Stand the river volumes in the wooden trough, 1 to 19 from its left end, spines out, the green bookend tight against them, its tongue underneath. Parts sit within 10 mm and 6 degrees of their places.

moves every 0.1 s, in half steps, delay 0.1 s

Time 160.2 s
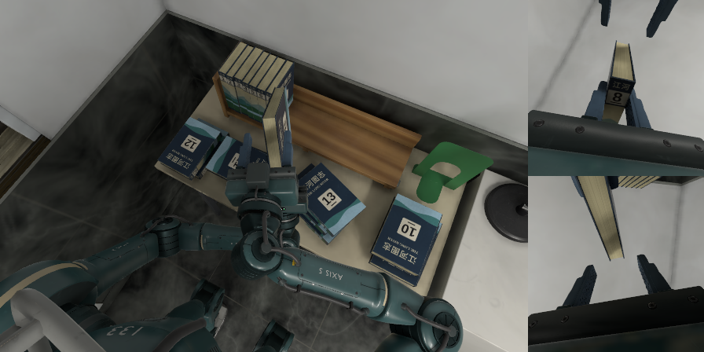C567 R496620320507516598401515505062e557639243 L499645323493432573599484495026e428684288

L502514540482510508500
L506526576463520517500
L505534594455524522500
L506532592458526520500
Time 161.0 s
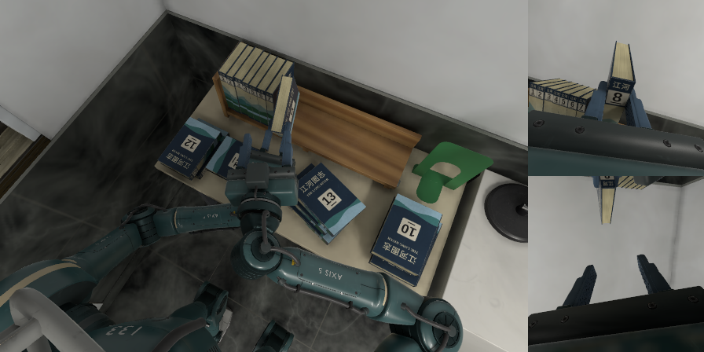C567 R496621321507517598402517504062e557639243 L502657352528479594596498471026e414683294

R544600497479494451500 L504536582460524519500
R544604497479494451500e531502458 L501538577465522516500
R544602499479494451500e523498467 L495544569472518514500
R544602499477496451500e519498474 L493554560479512509500
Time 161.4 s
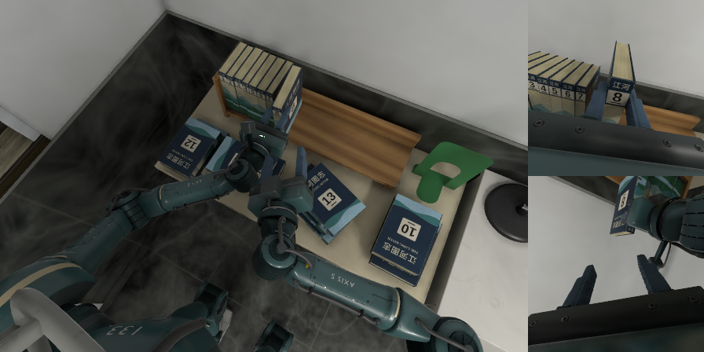C567 R504642320511527596413549496062e563640235 L503666368545512589589500455026e407677303

R544602497477496451500e514502479 L489566551488508505500
R545602495477494451500e511502482 L490568539495504503500
R547602495477494451500e508504485 L490546522
R546598497479496451500e501508494 L496516507
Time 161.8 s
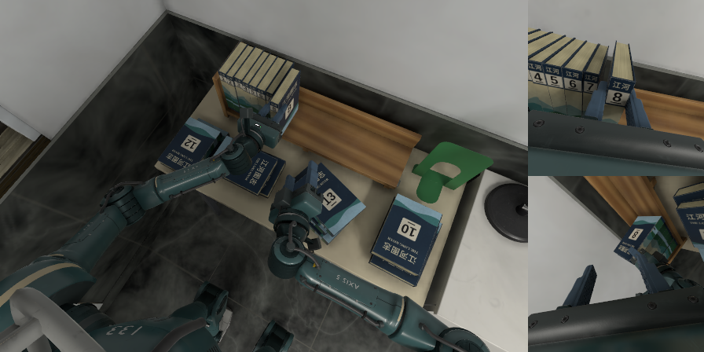C567 R515666320520538591440578481062e567641229 L501680378548522585587500451026e404675305

R544600497479496451500e498508501
R544600497477496451500
R544596497477494451500
R543592494479494453500
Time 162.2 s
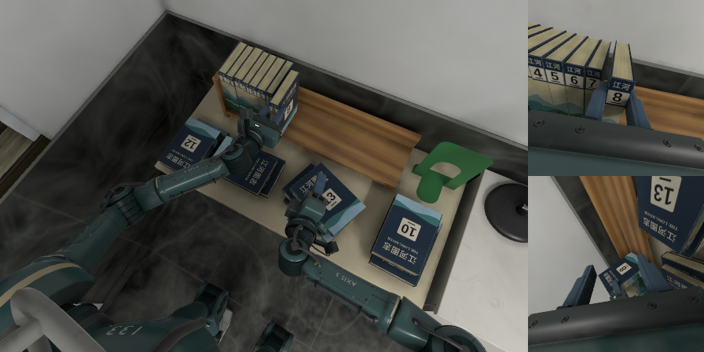C567 R524687319531542585471590466062e566643230 L501680378548522585587500451026e404675305

R528558497487498470500
R511522499
hold
hold
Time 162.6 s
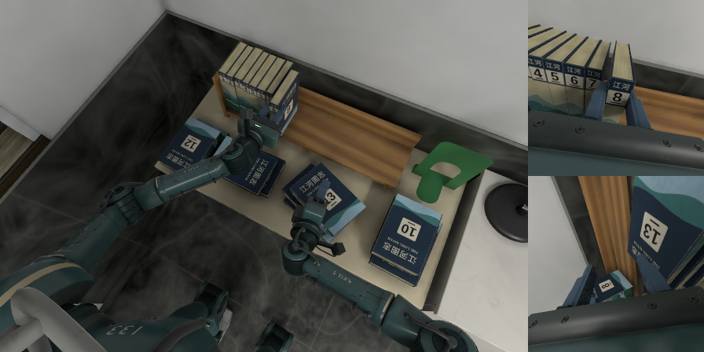C567 R528695319536542583484591461062e564645231 L501680378548522585587500451026e404675305

hold
hold
L500494498
R499496498
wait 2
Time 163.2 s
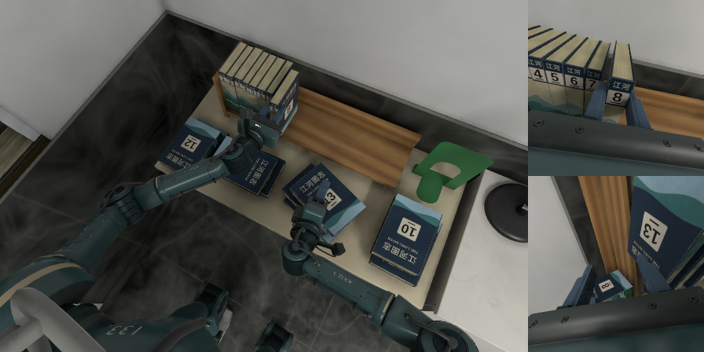C567 R528694319536542583483591461062e564645231 L501680378548522585587500451026e404675305

hold
R500500500 L495504505502500500500
R501504502 L490512508
R514530512500504500500e492510506 L485518511503500503500
R524556520500510500500e482524514 L487518509
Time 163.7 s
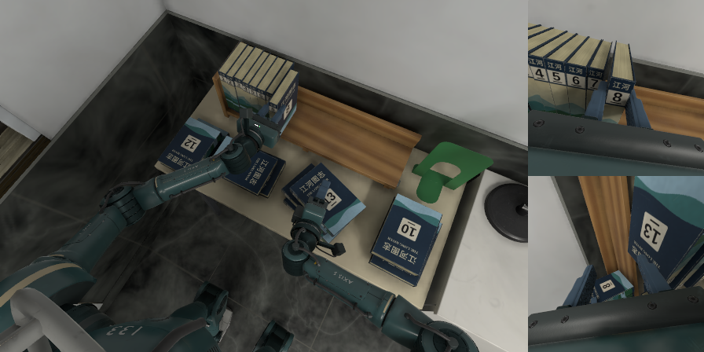C567 R528694319536542583483591461062e564645231 L500681379548522585587501451026e403675305

R521558516e483526510 L492516506502500499500
R507542504 L495514503500498498500
R500520498 L496508501
hold
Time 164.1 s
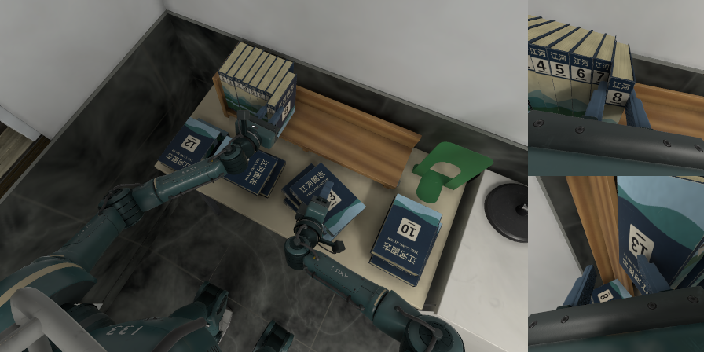C567 R531704322539542582482591462061e561650233 L499684380549520585587499450026e403676304

hold
L498504501500498502512
hold
hold
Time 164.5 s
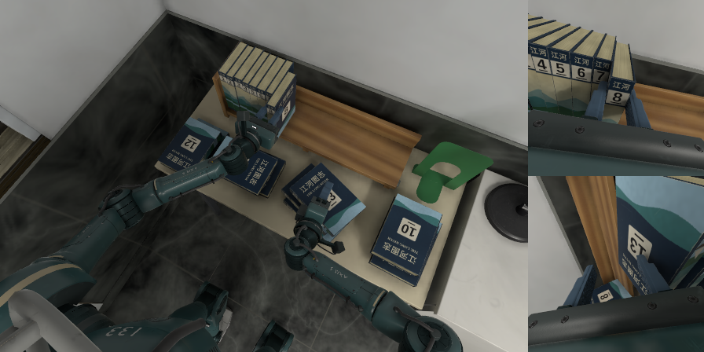C567 R531704322540541582482591463061e561650233 L498684380549520585587499450030e403676304

hold
R497508497 L500502494
R481508485 L484498465
R463508468 L471494435
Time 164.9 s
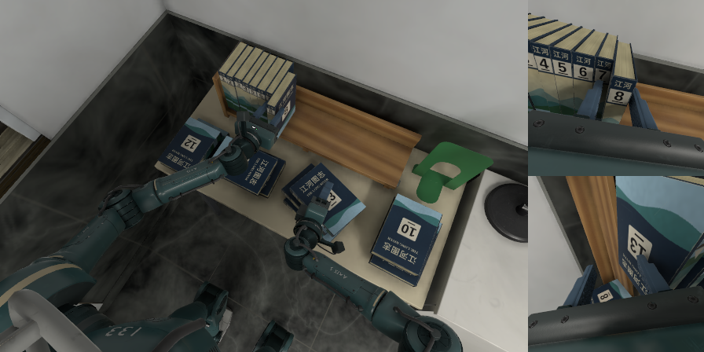C567 R531704322540541582482591463061e561650233 L498685379548521585587500451038e401677303

R449508458 L489502437
R452506461 L523512465
R470490474e497498505 L543514511
R486474480 L540506547
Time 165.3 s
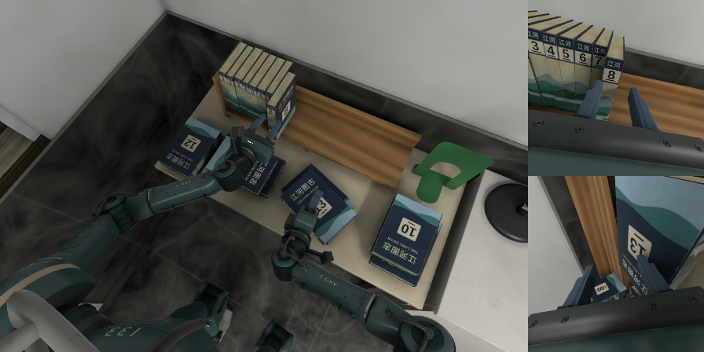C567 R523704315540541582482591463061e560653233 L497685368548521585587500451038e399679300

R488472456 L528500552
R485486422 L518500535
R480496398500502500500e517512467 L508500517
R481496402e511512472
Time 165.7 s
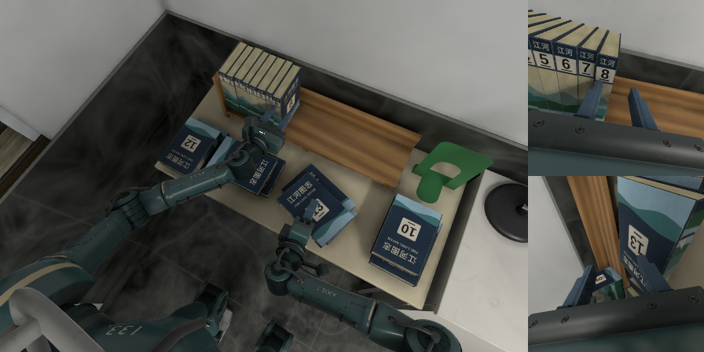C567 R520700303539542582482591462062e563652228 L503686378548521585587500451038e407677303

R487498439
hold
R500500498
hold
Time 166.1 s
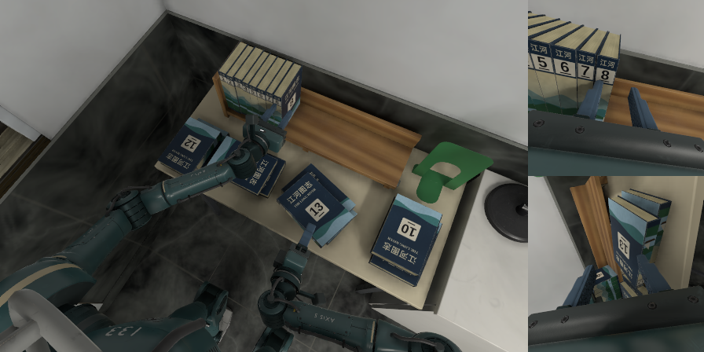C567 R517700292540542581481591462062e564654226 L503686378548521585587500451038e407677303

R500504498502500499500 L499496496
R501518496510498494500 L485482469
R500536494521498491500 L470468439
R498544491526496488500 L462460422
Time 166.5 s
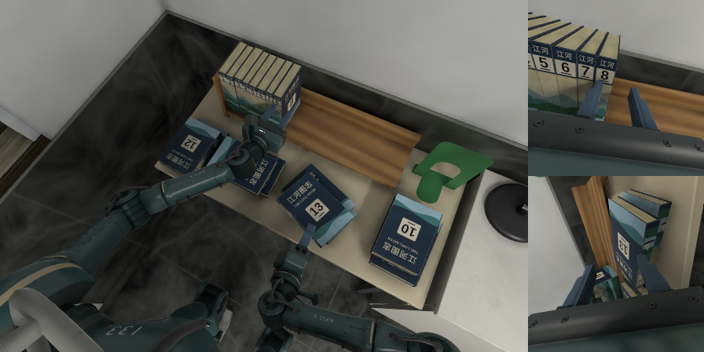C567 R518701292540539583483592465062e563655225 L502684376548521585587500451038e406677303

R499544489528496486500e479550484 L465462425
R501544490528496486500e477556476 L477476453
R500542492526496488500e477556469 L490490481
R506526510517498492500e484536475
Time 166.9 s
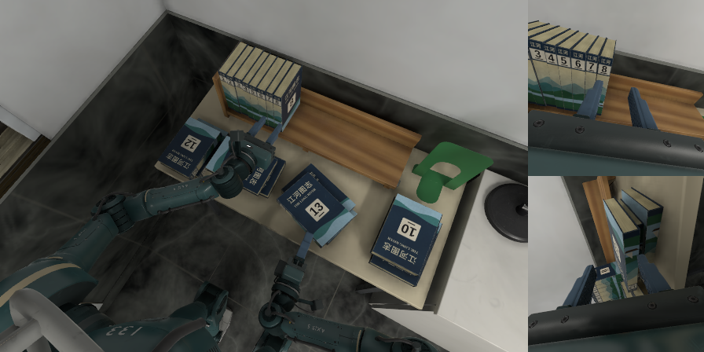C567 R517710290541519589492598483062e559665222 L496677361549521585587500450038e396679301

R512510528
R515502537
R517502537
R519502538
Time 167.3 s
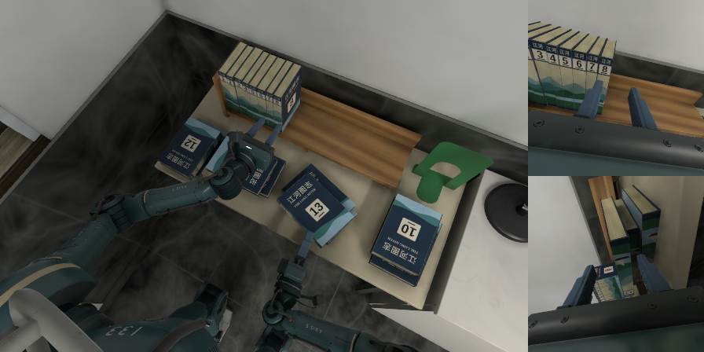C567 R520714295541510591496599491062e557669220 L495677361548521585587500451038e396679301

R516500535
R509498523
R504500509
hold
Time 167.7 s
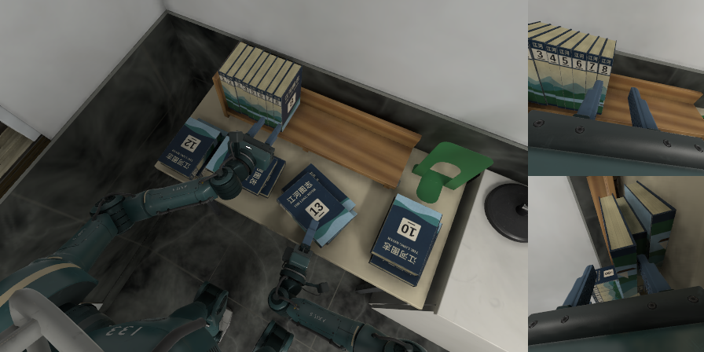C567 R522714301541510591496599491062e557668222 L495677361548521585587500451038e396679301

R500500500500498500460
R500500500500498500460
R500500500500500500460
R500500500500500500460
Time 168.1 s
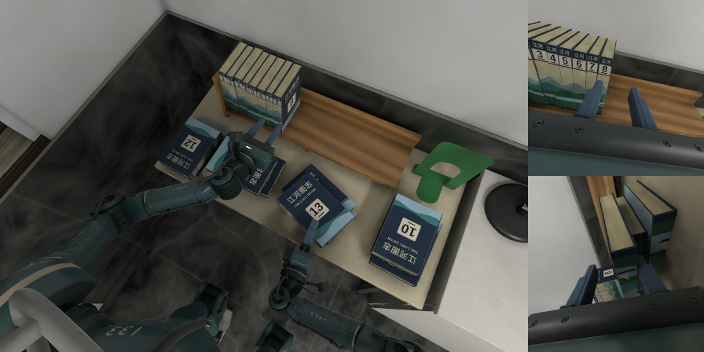C567 R523714301540511591496599490047e557668222 L495677361548521585587500451038e396679301

R500498500500500500460
R500498500500500500466
hold
hold
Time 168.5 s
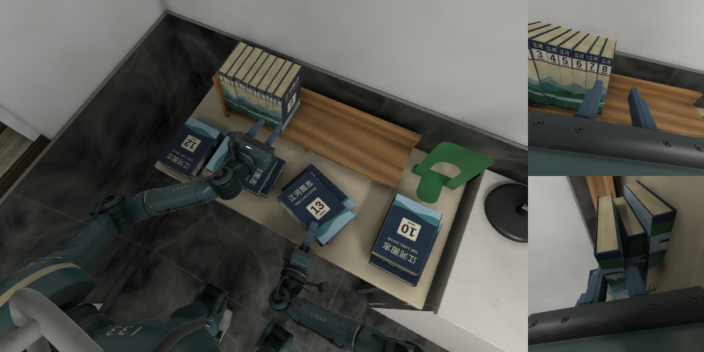C567 R522714301540510591496599491024e557668222 L495677361548521585587500451038e396679301

hold
hold
R500502500
hold
hold
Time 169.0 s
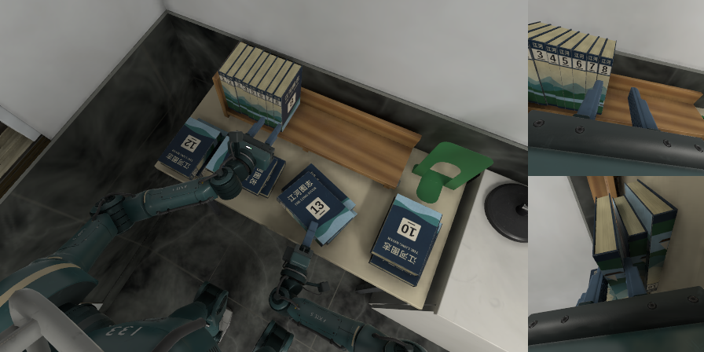C567 R522714301540509591496600492024e557668222 L495677361548521585587500451038e396679301

hold
hold
L500502500
R500504500
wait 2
R502502500
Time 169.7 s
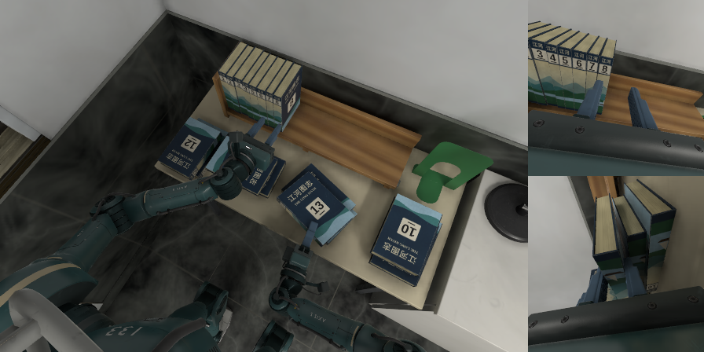C567 R522714301540509591496600492024e556669222 L495678361548521585587500451038e396679301

hold
R503488503
R506466510e515476508
R523444524502502499500
R545432542516500496500 L500500500
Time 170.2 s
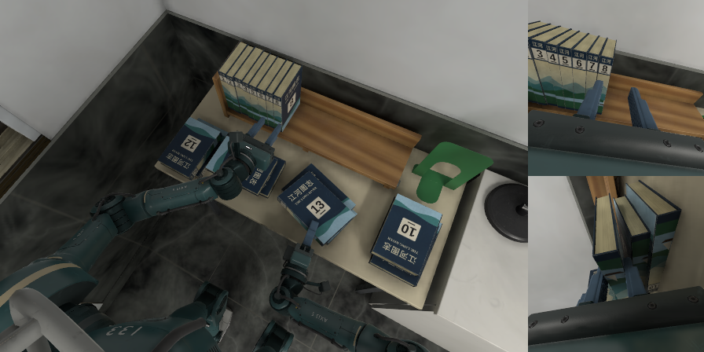C567 R523710302540512591495599489024e559664222 L495678361548521585587500451038e396679301

R553426551523500498500 L499480487489504493523
R535418550527498507500e517468506 L495444464471510484500
R510410544527496517500e512470511 L489412444456514477500
R492402539527496525500e507474512 L488402433451516475500
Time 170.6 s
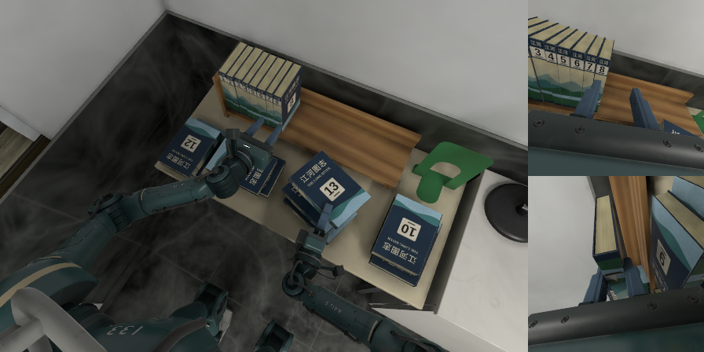C567 R532698311540501592495600501024e563659223 L495673358552526581585491449048e395677302

R484406539529496532500e500484515 L489402431449518475500
R481416541532494537500e495490519 L490404432451518475500
R479428544534492537500 L492404434451518475500
R478434546533492539500 L494406434451516475500
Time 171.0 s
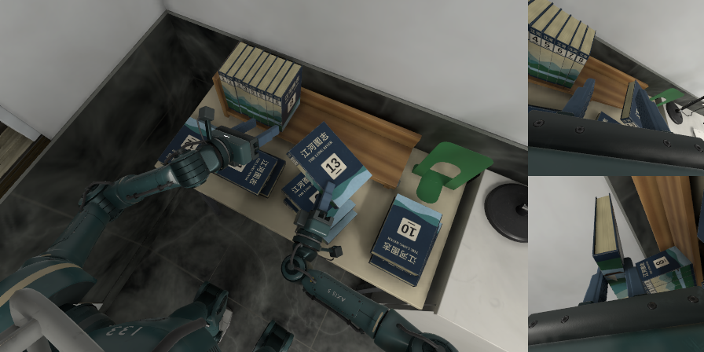C567 R529679320538492592472594520024e563655226 L493653344567541562574458448061e393671307

R478442548533492541500 L508428451458514479500e535484515
R479444548535492542500 L533464477471510484500
R482456537529494532500 L540490498482506491500
R491476518515498516500 L524500502
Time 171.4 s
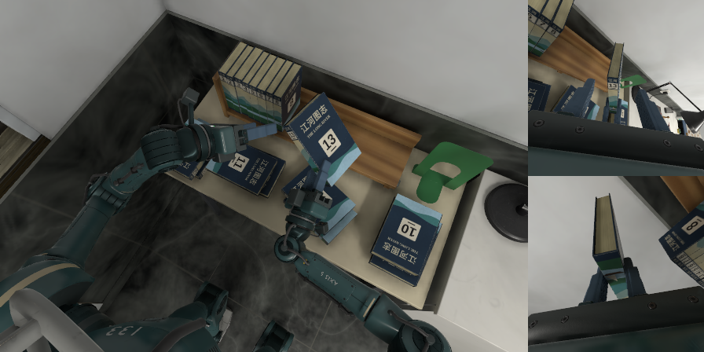C567 R524665331537480591442572539024e557658233 L496639334579546541561433458061e401667311

hold
hold
R500498498502500499500
hold
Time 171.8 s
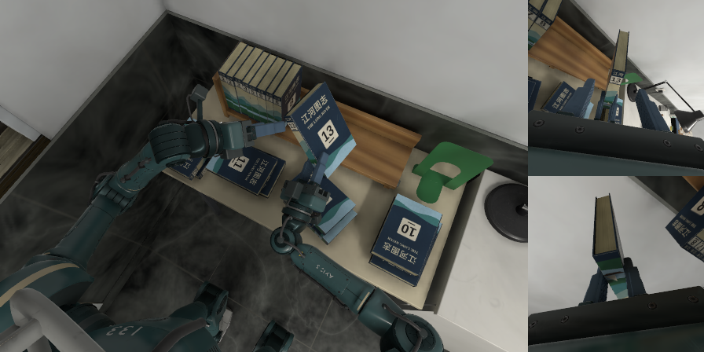C567 R524664332537479590439568541024e557658233 L498639335579546540560432459061e402667311

hold
R500498500
hold
L503502503500502500500
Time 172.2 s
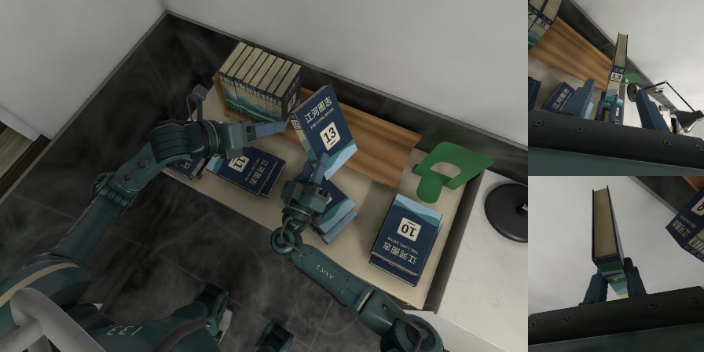C567 R524664332537479590440568541024e557658233 L498639335579546540560432459061e402667311

L526514513495506503500
L552526523490510506500
L561532528490510506500
L556532524495508505500
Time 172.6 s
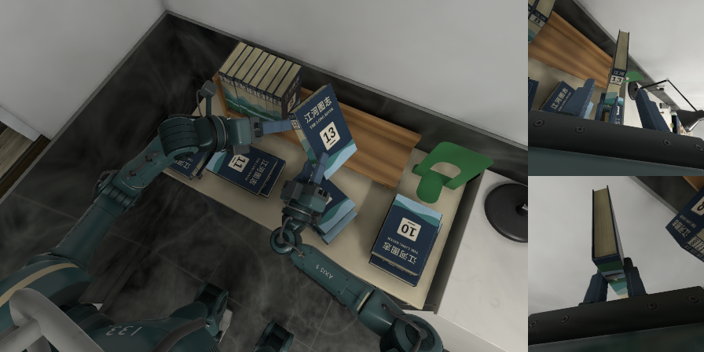C567 R524664332537479590440568541024e557658233 L503641337580549535560432459061e405666311

L551530519
L546528516
L528518511
hold
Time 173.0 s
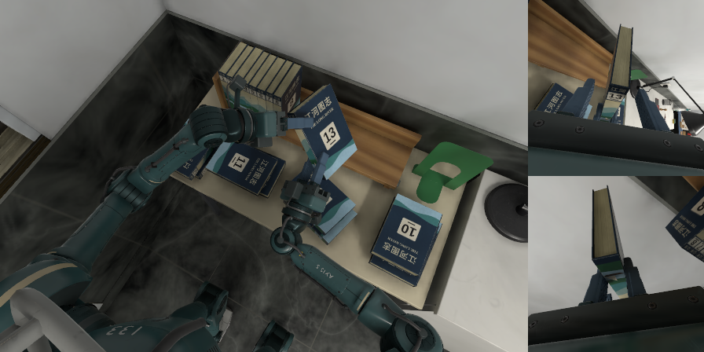C567 R524664332537479590440568541024e557658233 L515648342580552531560432458061e413665311

L500500500
L500500500500500500460
L500500500498500500460
L500498500500500500460
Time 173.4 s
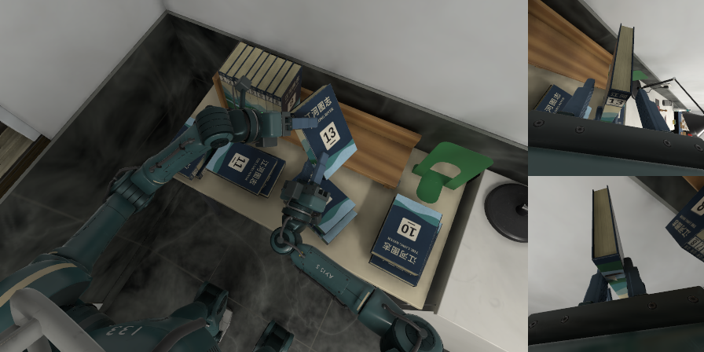C567 R524664332537479590440568541024e557658233 L515649342580551531560432458059e413665311

L498500500500500500460
L499500498500500500460
hold
L500500500
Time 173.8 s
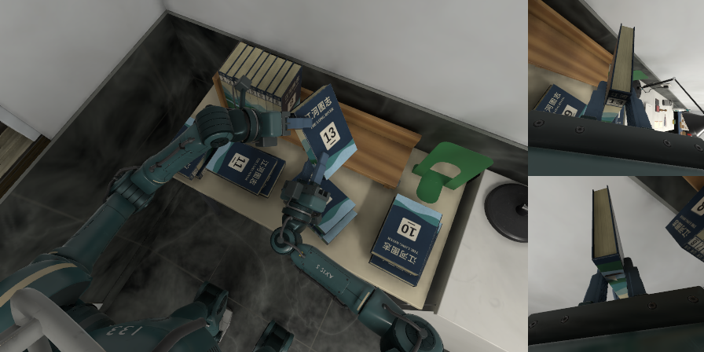C567 R524664332537479590440568541024e557658233 L515649342580551531560432459024e413665311

hold
hold
R500496500504500499500
hold
hold
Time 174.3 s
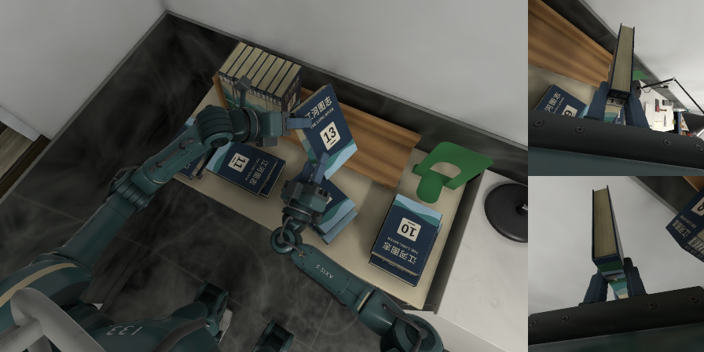C567 R524664332537479590440568541024e557658233 L515649342580551531560432458023e413665311

hold
R499498498500500500512
hold
R500498500
hold
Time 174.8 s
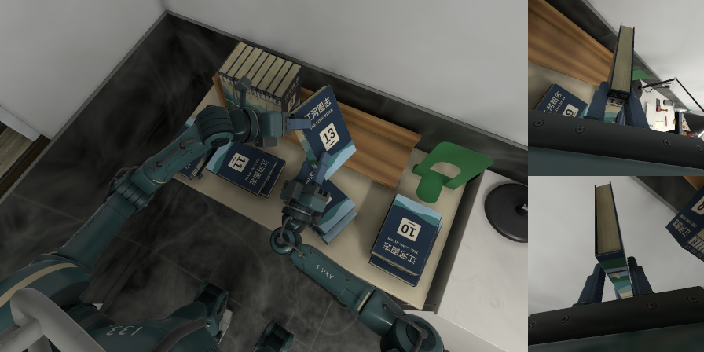C567 R524663332537479590440568541036e557658233 L515649342579553531561432459023e413665311

R495506486502500500526e503498497
R485510463
R476514447
R474516440
